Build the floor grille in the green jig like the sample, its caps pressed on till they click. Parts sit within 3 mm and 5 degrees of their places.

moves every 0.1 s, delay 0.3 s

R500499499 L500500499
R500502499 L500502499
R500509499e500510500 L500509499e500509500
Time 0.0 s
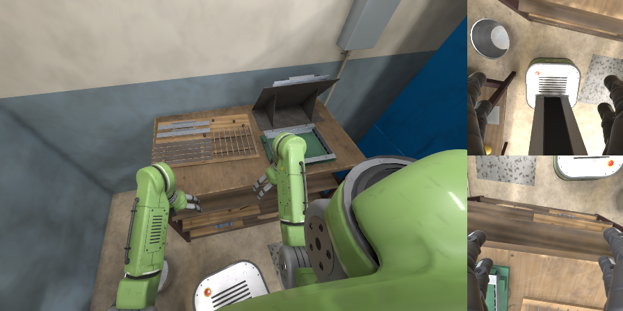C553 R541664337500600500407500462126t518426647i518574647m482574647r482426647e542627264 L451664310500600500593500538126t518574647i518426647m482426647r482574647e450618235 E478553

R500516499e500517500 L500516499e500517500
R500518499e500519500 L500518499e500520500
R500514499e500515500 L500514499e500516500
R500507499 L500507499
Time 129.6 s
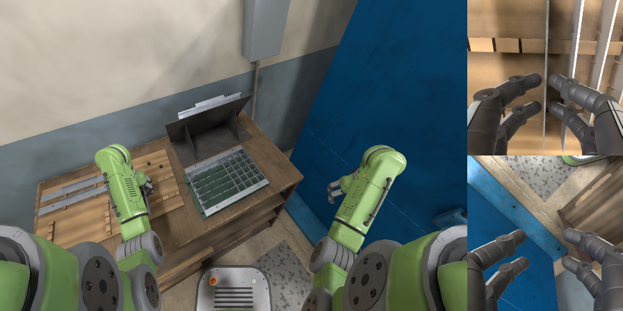C553 R606664326500600500403500522040t518472646i518528647m482528647r482472647e566628268 L405681339500600500410500456007t519512646i518489647m482489646r482512646e441637274 E500553

Lt500496500i500505500m500505500r500495500
hold
Lt500496500i500505500m500505500r500495500
Lt500496500i500505500m500505500r500495500
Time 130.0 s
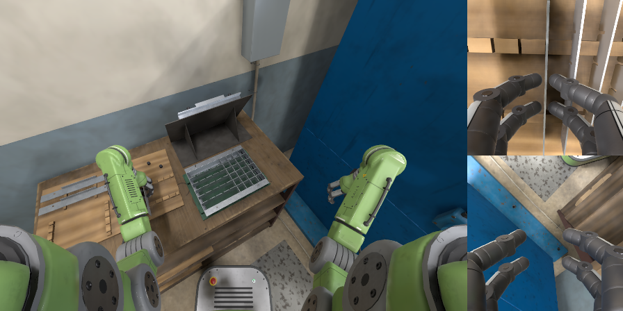C553 R606664326500600500403500522040t518472646i518528647m482528647r482472647e566628268 L405681339500600500410500456007t519511646i518489647m482489647r482512646e441637274 E500553

Lt500495498i500509496m500509496r500491496
Lt500483491i500525485m500525485r500475485
Lt500473482i500538471m500538471r500462471
Lt500471480i500540468m500540468r500460468
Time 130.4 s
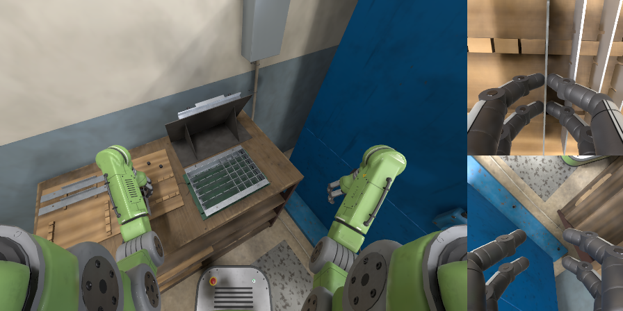C553 R606664326500600500403500522040t518472646i518528647m482528647r482472647e566628268 L405681339500600500410500456000t519508647i518493647m482493647r482507647e441637274 E500553

Lt500472481i500539469r500461470
Lm500539469
L501500500
L501499500
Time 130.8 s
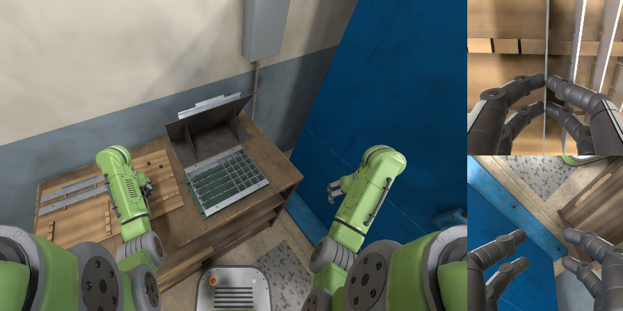C553 R606664326500600500403500522040t518472646i518528647m482528647r482472647e566628268 L405681339500600500410500456000t519505645i518494646m482495646r482506645e441637274 E500553

hold
hold
hold
L501488501
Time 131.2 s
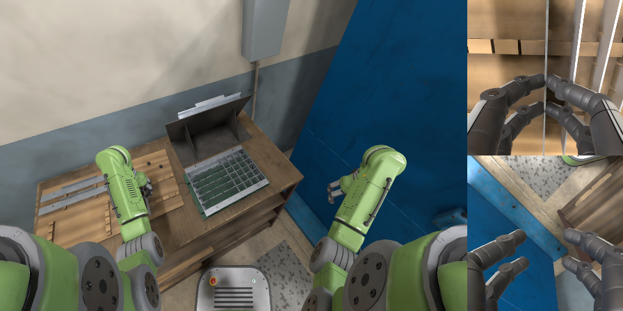C553 R606664326500600500403500522040t518472646i518528647m482528647r482472647e566628268 L405681339500600500410500456000t519506645i518494646m482495646r482506645e441637274 E500553

L502474501
L507467502
L514466504
L529474508499499500500
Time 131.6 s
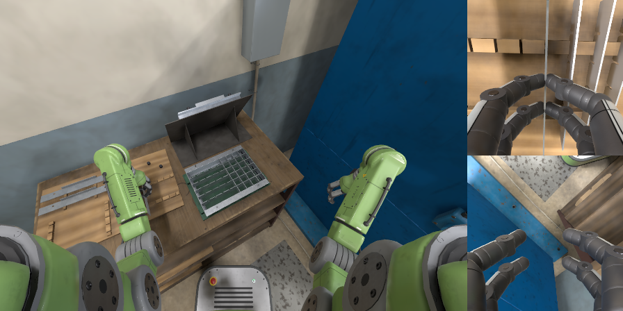C553 R606664326500600499403500522040t518472646i518528647m482528647r482472647e566628268 L405675339500600500410500456000t519505645i518494646m482495646r482506645e441636275 E500553

L543484511
L551493513
L554498514500499499500
L555500514
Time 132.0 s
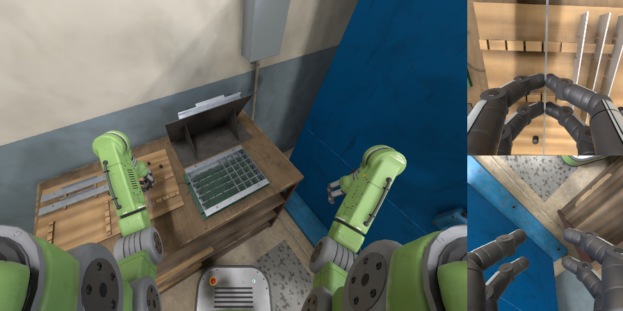C553 R606664326500600499403500522040t518472646i518528647m482528647r482472647e566628268 L419664342499600500411499455000t519505645i518494646m482495646r482506645e444630276 E500553

L556501514500499500500
L556501514500499500500
L556501514500499499500
L556501514500499499500
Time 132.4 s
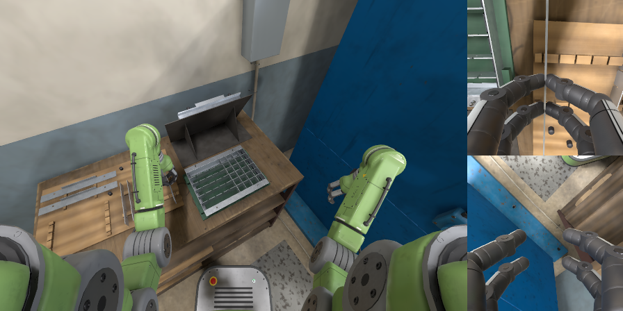C553 R606664326500600500403500522040t518472646i518528647m482528647r482472647e566628268 L443663348499600500411499454000t519505645i518494646m482495646r482506645e451629277 E500553

L555501514500499499500
L555501514500499499500
L555502514
L552505513501499499500
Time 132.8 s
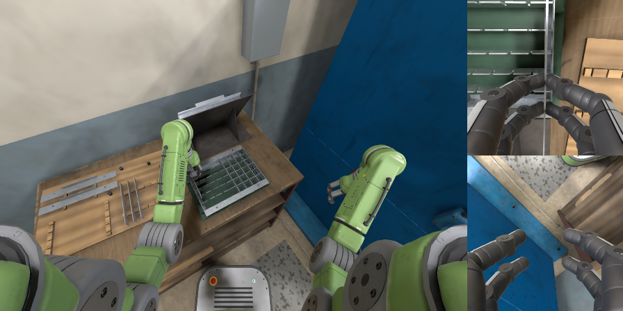C553 R606664326500600500403500522040t518472646i518528647m482528647r482472647e565628268 L464664352499600499412499453000t519505645i518494646m482495646r482506645e457629283 E500553

L545509512
L530513508500499499500
L515515505
L506511503
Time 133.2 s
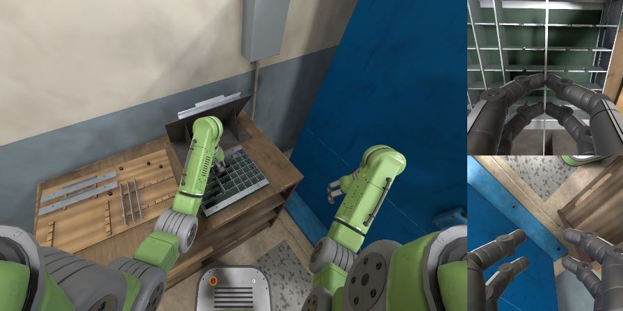C553 R605664326500600500403500522040t518472646i518528647m482528647r482472647e565629268 L487666357499600500413499451000t519505645i518494646m482495646r482506645e466629289 E500553

Le495488490
Le495486490
hold
hold
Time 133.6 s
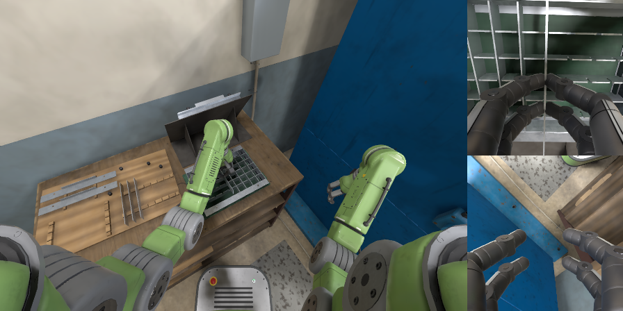C553 R605664326500600500403500522040t518472646i518528647m482528647r482472647e565628268 L489669358500600499413500451000t519505645i518494646m482495646r482506645e467631290 E500553

Le495486491
L501502502
L501503502
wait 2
Le496486491
